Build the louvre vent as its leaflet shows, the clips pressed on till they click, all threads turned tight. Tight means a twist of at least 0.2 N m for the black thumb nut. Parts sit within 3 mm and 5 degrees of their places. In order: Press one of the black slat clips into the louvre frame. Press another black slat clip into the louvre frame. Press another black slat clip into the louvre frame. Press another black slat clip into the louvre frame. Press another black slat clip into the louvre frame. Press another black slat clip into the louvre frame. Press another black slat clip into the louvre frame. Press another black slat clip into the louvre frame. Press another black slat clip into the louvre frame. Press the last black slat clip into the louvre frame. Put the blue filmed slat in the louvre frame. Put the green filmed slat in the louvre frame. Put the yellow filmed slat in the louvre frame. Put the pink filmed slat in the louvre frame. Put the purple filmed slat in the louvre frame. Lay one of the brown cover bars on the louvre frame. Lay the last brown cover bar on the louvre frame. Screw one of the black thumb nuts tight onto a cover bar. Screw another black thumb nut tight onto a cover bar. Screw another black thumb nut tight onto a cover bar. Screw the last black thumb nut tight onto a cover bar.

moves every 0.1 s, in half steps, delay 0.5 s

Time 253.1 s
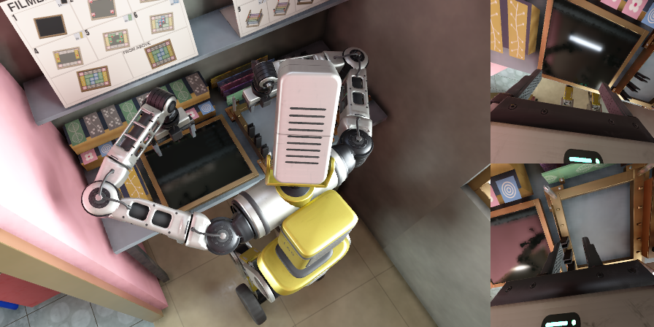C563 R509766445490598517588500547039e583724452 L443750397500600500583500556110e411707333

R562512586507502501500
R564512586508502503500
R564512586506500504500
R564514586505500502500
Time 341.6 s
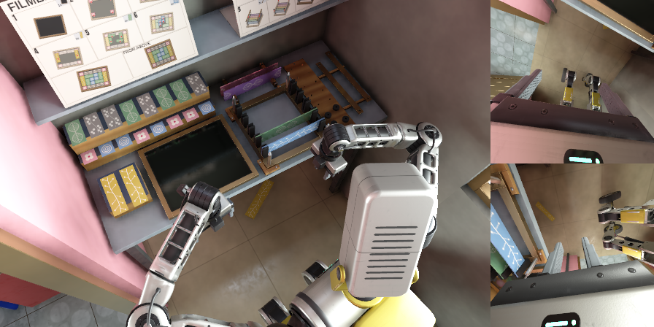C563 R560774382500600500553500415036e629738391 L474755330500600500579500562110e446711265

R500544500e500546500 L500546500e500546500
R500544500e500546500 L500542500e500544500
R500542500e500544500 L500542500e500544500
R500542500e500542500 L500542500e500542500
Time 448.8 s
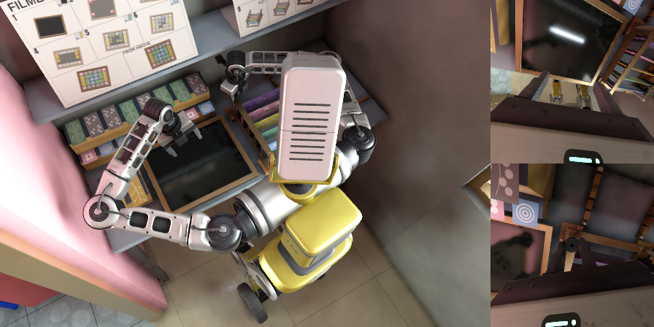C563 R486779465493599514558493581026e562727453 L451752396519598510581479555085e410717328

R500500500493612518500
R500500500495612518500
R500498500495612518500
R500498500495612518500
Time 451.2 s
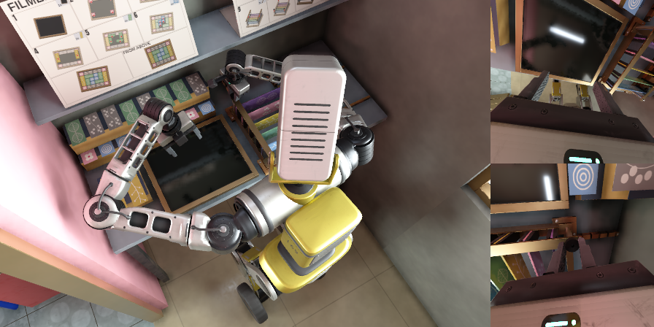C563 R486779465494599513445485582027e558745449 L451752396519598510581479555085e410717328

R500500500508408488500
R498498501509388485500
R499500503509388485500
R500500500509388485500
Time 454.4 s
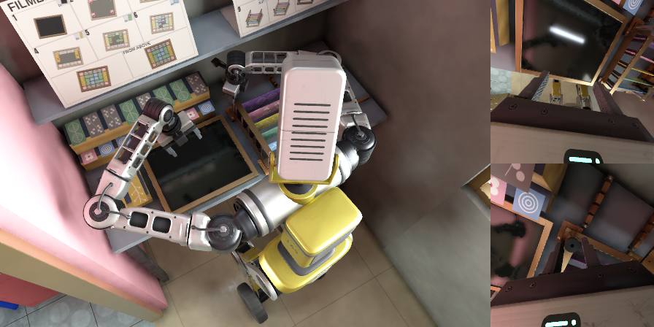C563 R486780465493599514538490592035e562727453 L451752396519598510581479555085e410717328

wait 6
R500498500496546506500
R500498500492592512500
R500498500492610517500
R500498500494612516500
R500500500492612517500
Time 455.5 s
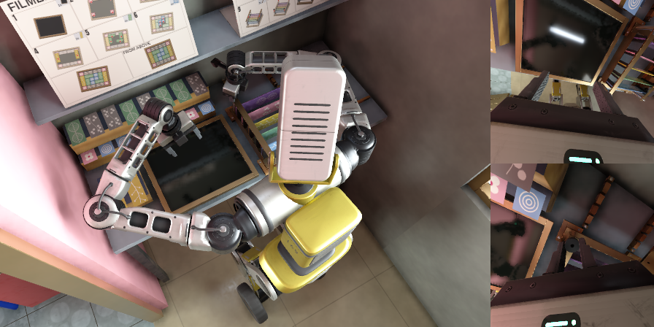C563 R486780465493599514538490592026e562727453 L451752396519598510581479555085e410717328

R501500502492612517500
R501500502491612519500
R501500502491614519500
R501500502493614518500
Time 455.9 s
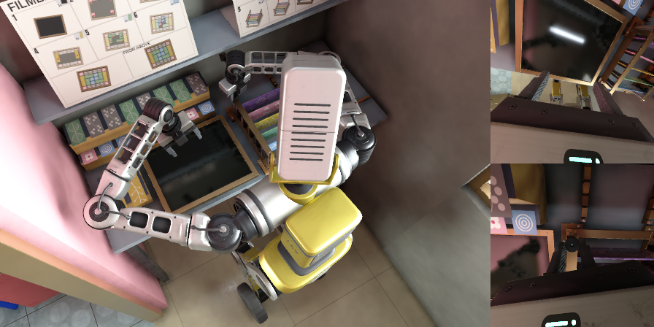C563 R486780465493599514580497560025e562728452 L451752396519598510581479555085e410717328

R501500502495612518500
R501502502495612518500
R501502502495612518500
R503502501493612518500
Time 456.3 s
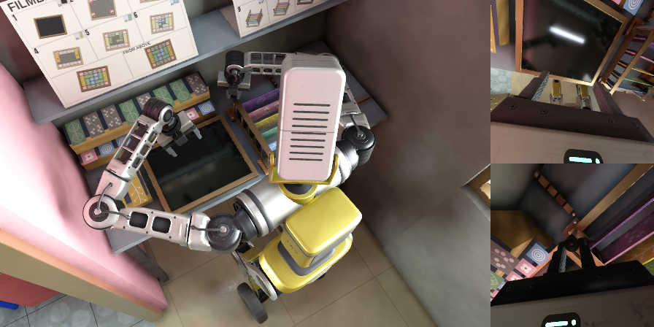C563 R486779465494599514600507493025e561730452 L451752396519598510581479555085e410717328

R503502501493612518500
R503502501494612516500
R503502501493612514500
R503502501491612515500
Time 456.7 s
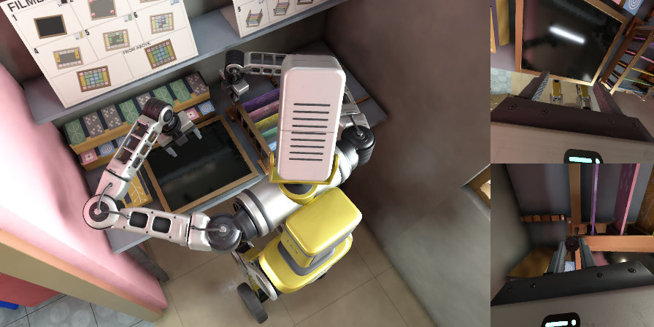C563 R486779465494599513552515416025e561732452 L451752396519598510581479555085e410717328

R502502499491612515500
R502502499491612515500e496522495
R502502499490612517500
R502502499491612519500
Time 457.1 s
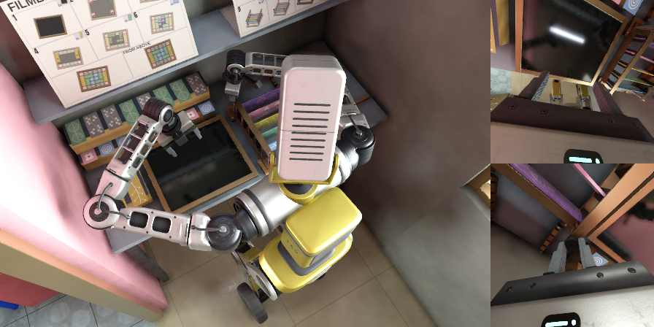C563 R486779465492599513482512402025e561735452 L451752396519598510581479555085e410717328

R502500499490612517500
R502500499490612517500
R502500499493612518500
R502500499493612518500
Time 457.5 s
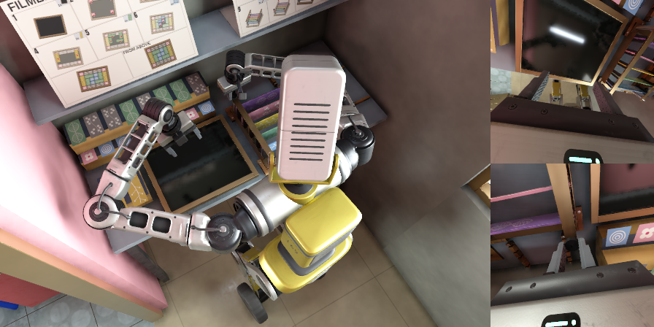C563 R486779465494599514410501456024e560738451 L451752396519598510581479555085e410717328

R500502500495604518510
R500502500497566512500
R500500500499526507500
hold
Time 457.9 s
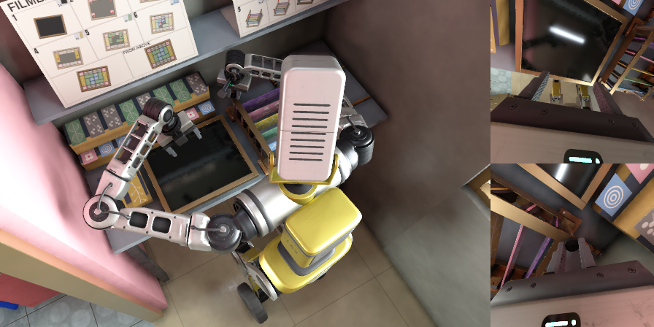C563 R486779465494599513407490536025e559741450 L451752396519598510581479555085e410717328

hold
hold
hold
R500502500
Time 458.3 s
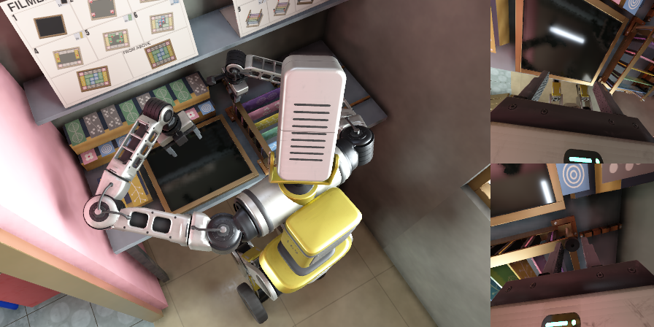C563 R486780465493599514453485587035e559745449 L451752396519598510581479555085e410717328

hold
R500502500
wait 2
R500500500503454492500
R500500500507408486500
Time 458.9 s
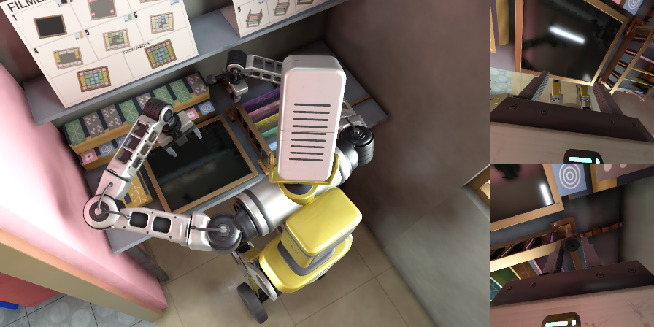C563 R486780465492599514455484588035e559745449 L451752396519598510581479555085e410717328

R498500501509390485500
R498500501509388485500
R500498500508388483500
R500498500508388483500
R500500500509388485500
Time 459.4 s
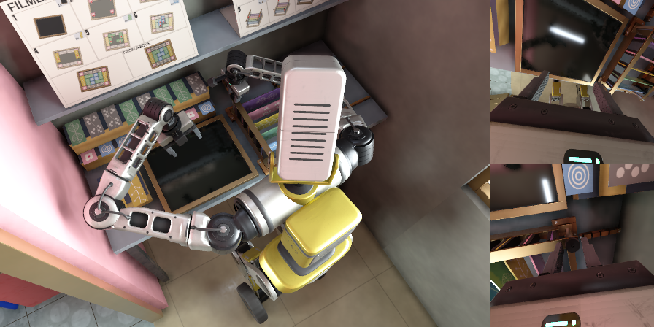C563 R486780465493599514444485582035e559745449 L451752396519598510581479555085e410717328

R498500501509388485500
R499500498509388485500
R499500498508388483500
R499500498508388483500
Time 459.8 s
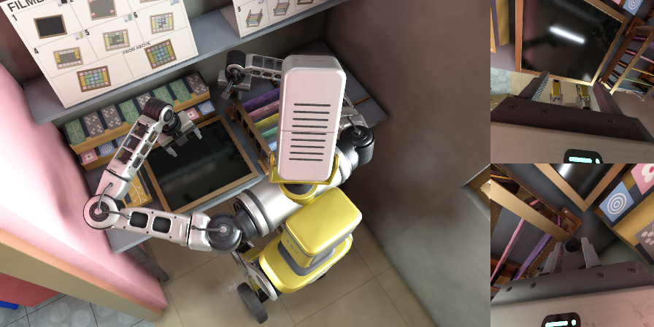C563 R486780465493599514401491514035e560741450 L451752396519598510581479555085e410717328

R498498501509388485500
R500500500509388485500
R502500499508390483500
R502500499508390483500
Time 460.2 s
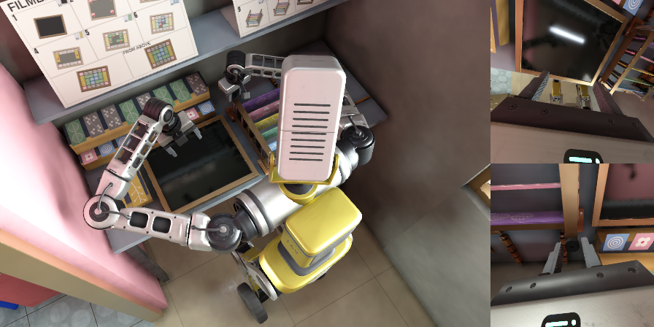C563 R486780465493599514423503437035e561737451 L451752396519598510581479555085e410717328

R500500500508388483500
R500500500508388483500
R500500500508388483500
R502500499506388484500
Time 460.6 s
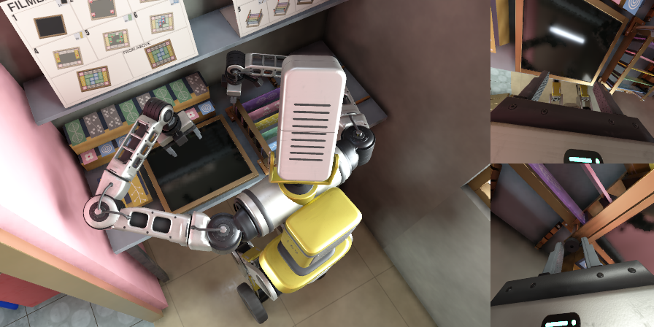C563 R486780465493599514505515401035e561734452 L451752396519598510581479555085e410717328

R502500499507388486500
R500500500509388485500
R500500500508388483500
R500500500508388483500
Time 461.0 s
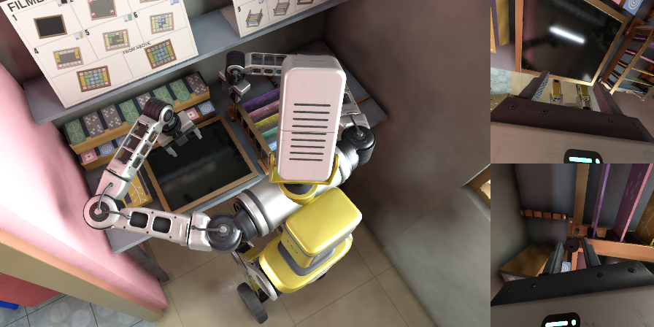C563 R486780465493599514577514438035e561731452 L451752396519598510581479555085e410717328

R501500502509396485500
R501500502505434491500
R500500500
hold
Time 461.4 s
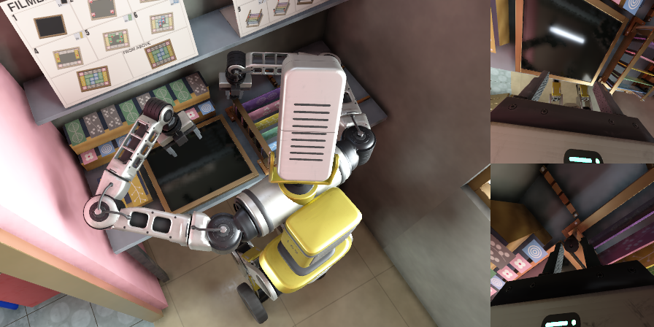C563 R486780465493599514599505516035e562729452 L451752396519598510581479555085e410717328

R499500498500500500465
hold
R500500500
hold
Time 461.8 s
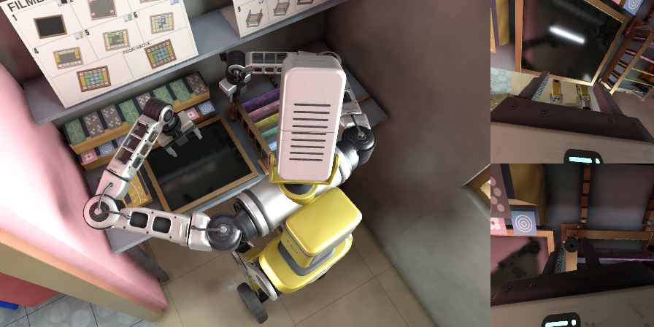C563 R486780465492599514572496569035e562728453 L451752396519598510581479555085e410717328

hold
hold
R500500500498544505500
R500500500494586511500
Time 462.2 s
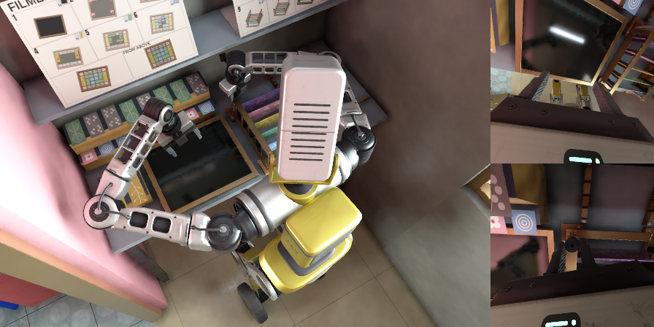C563 R486780465492599514572496569025e562728453 L451752396519598510581479555085e410717328

R500500500491604515500
R500500500492606517500
R500500500492606517500
R500500500493606518500
R500500500493606518500
R500500500493606518500
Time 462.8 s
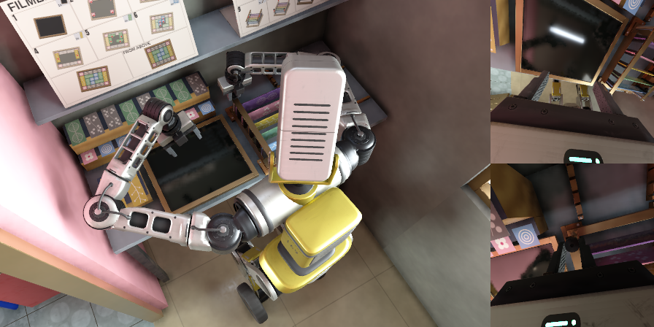C563 R486780465493599514590500544025e562728452 L451752396519598510581479555085e410717328

R500500500493606518500
R500500500493606518500
R502500499495604518500
R502500499494604516500
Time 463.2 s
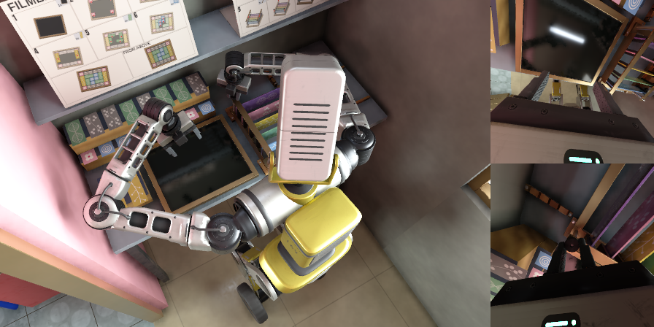C563 R486780465494599514591511459025e561730452 L451752396519598510581479555085e410717328

R502500499492606517500
R502500499491606515500
R502500499491606515500
R502500499491606515500
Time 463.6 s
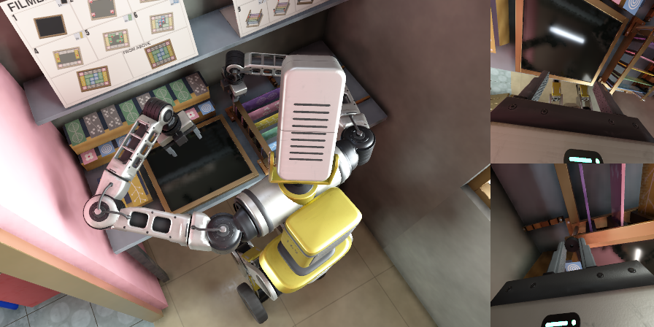C563 R486780465493599513543515411025e561732452 L451752396519598510581479555085e410717328

R502500499491606515500
R502500499493606514500
R502500499491606515500
R502500499492608517500
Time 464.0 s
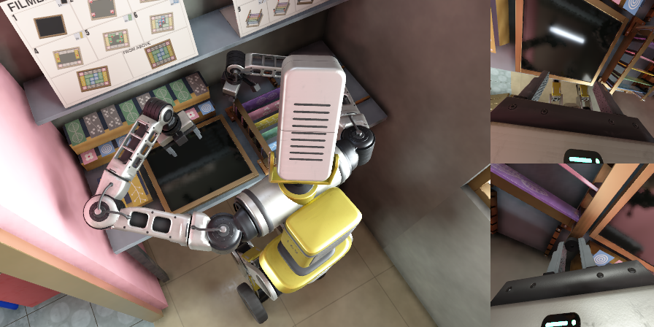C563 R486780465492599514467511406025e561735452 L451752396519598510581479555085e410717328

R500498500491610519500e498524495
R500498500492604517500
R500498500494566511500
R500500500498526505500
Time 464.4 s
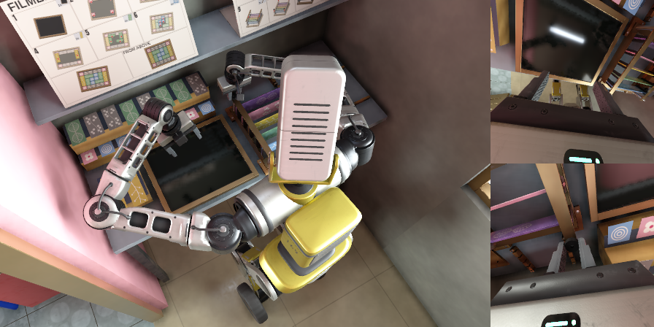C563 R486780466494599515407499464025e560737451 L451752396519598510581479555085e410717328

hold
hold
R500500500498528505500
R500500500497552508500
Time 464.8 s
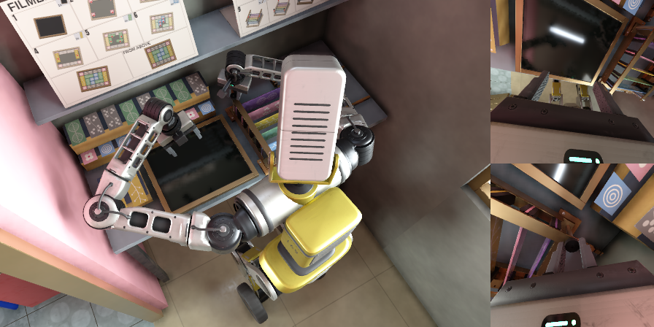C563 R486780465493599514407489535026e560742450 L451752396519598510581479555085e410717328

R500500500497542508500
R500500500
hold
hold
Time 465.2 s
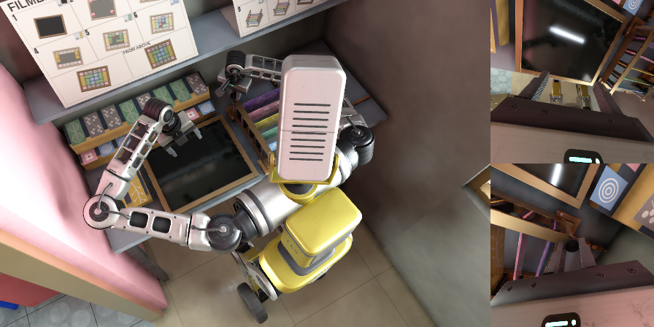C563 R486780466493599514409488540026e559742450 L451752396519598510581479555085e410717328

R500500500501504502514
hold
hold
R500500500500502500500
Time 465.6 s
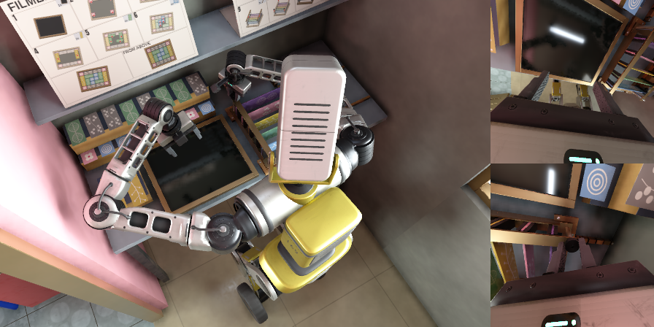C563 R486780465493599513422486561025e559743450 L451752396519598510581479555085e410717328

hold
hold
R508482499501484497500
R523466498500468496500
R553464496498460495500e546472515
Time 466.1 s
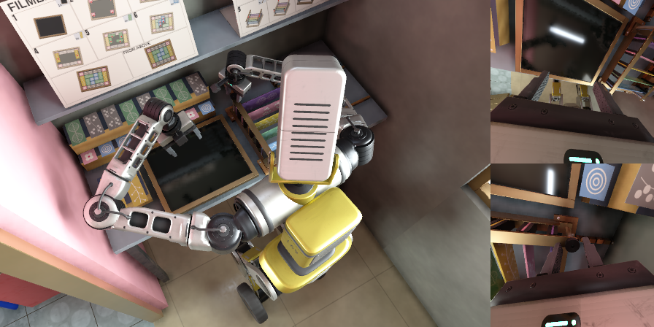C563 R486780465493599514423485562039e560743450 L451752396519598510581479555085e410717328

R581472495495460493500e577470516
R600486493492466492500e593472512
R608496492492472492500e600474504
R610500491490474493500e602482494 Le502490499
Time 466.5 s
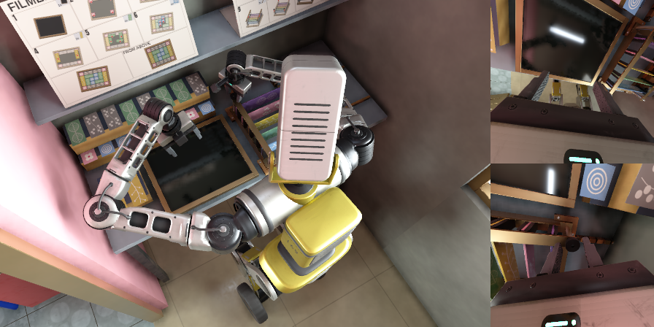C563 R487779465493599514420486559039e560743450 L451752396519598510581479555085e410717328

R610502491489476494500
R609502489489476494500
R608502492491476495500
R608502492491476495500
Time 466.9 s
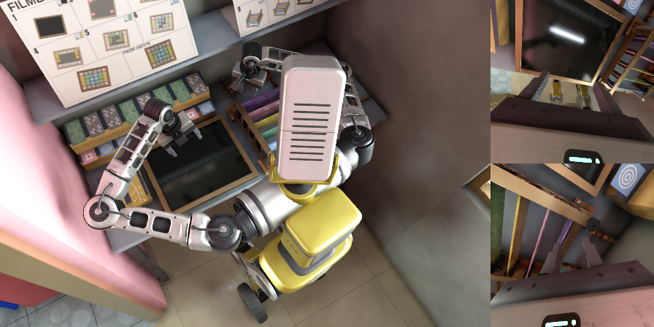C563 R502773464494599509407491535039e574737453 L451752396519598510581479555085e410717328

R608502492489478496500
R610502491489478496500
R608502492489476496500
R608506492488474497500
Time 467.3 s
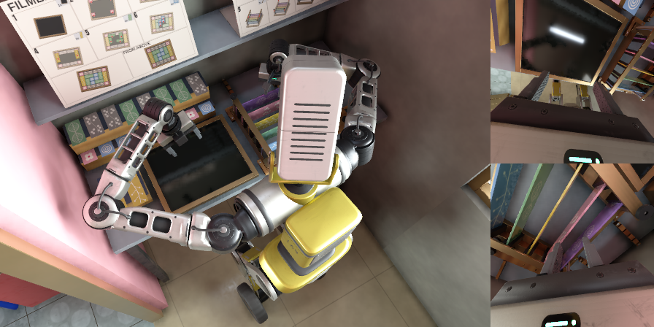C563 R525773462497600502402497517039e596734450 L451752396519598510581479555085e410716328

R605514491488472499500
R595534493491466500500
R578558494492460501500
R551578497493458503500
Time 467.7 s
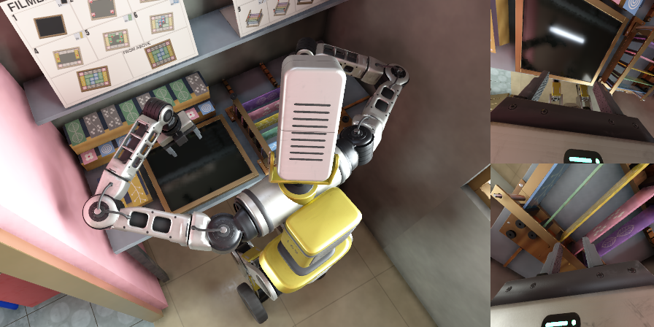C563 R548773460500600495400500500039e616731441 L451752396519598510581479555085e410716328

R528584499495462504500
R511570500499472503500
R502548499501480502500
R498522501
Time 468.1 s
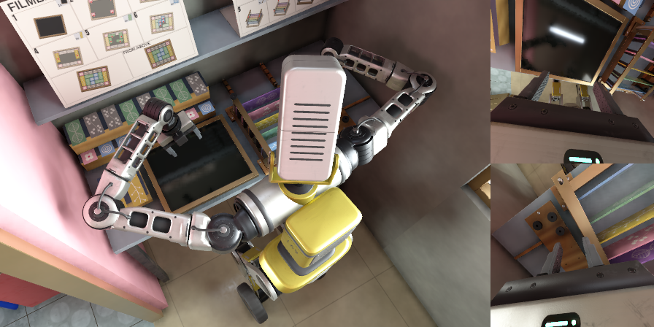C563 R568775459502599488402500483039e631726429 L451752396519598510581479555085e410716328

R500506500
R500500500500500500500
hold
R500502500
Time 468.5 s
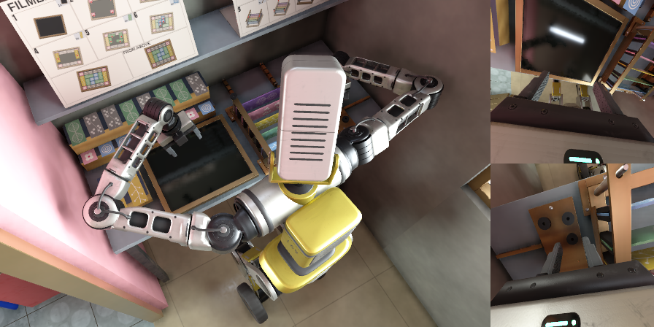C563 R578792458504599484410497456039e633725425 L451752396519598510581479555085e410716328

R500512500
R502524499
R501530497
R501526497
R500514500
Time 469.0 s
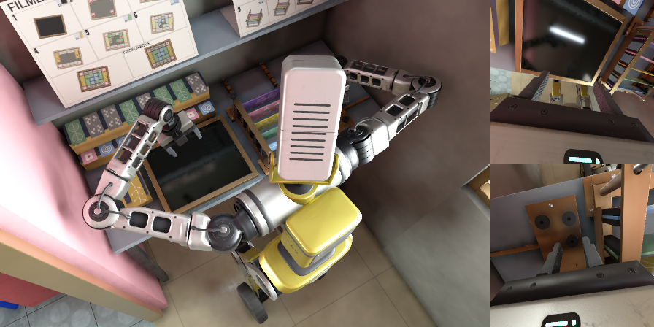C563 R578796458504599485414496450039e633726426 L451752396519598510581479555085e410716328

hold
hold
R500500500500500500461
hold
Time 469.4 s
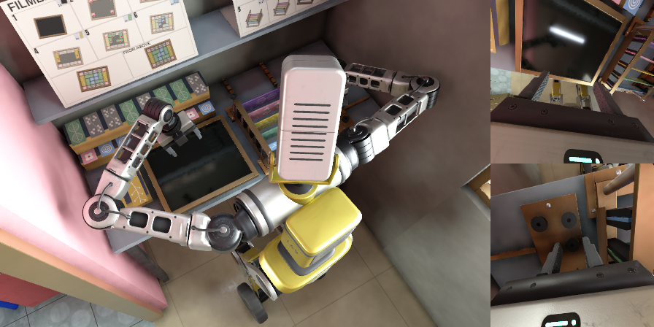C563 R578801458504599485414496450039e632727426 L451752396519598510581479555085e410716328

hold
hold
hold
hold
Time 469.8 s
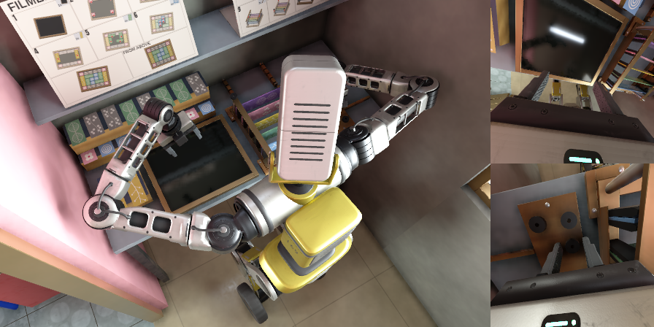C563 R578802458504599485413496450037e632727427 L451752396519598510581479555085e410716328

R496482502499482503500
R492460506499458507500
R481440517500434511500
R473432527504414514500
R463432536505402515500
R459436540506398515500
R455446542507396512500
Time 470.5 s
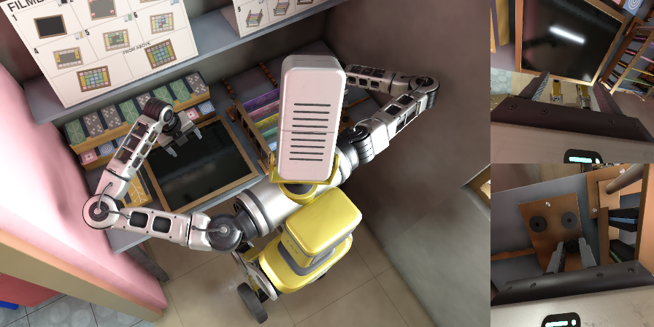C563 R578801458504599485416495446026e632727427 L451752396519598510581479555085e410716328

R453454542509396511500
R453464542508394509500e462506534
R455472542510394507500
R455480542511396506500
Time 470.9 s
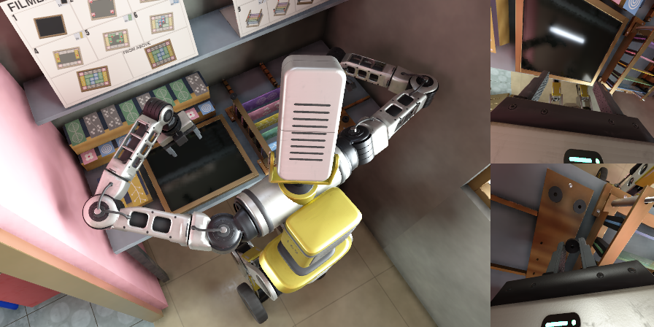C563 R573789462503599488453491412026e630727429 L451752396519598510581479555085e410716328

R453486542513396505500
R454492544514394502500
R453496542513394501500
R453498542514396498500
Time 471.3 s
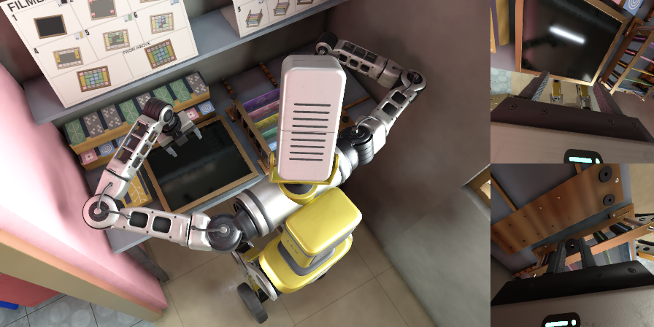C563 R563777472500600496537496407026e623730436 L451752396519598510581479555085e410715328

R455500542515396495500
R459504540516400493500
R462506534515408494500
R472510525511428495500
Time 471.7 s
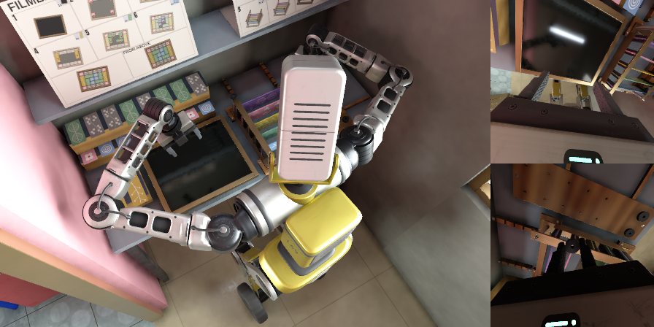C563 R553774481497600503591504460026e615732442 L451752396519598510581479555085e410715328

R485512515507452497500
R494510507504476498500
R498504501502492499500
hold
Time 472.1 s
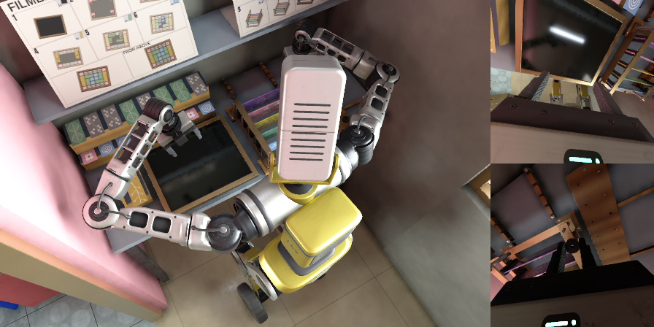C563 R543774490494599510594502534026e606733446 L451752396519598510581479555085e410715328

hold
R500504500
R500508500
R500510500499500498500
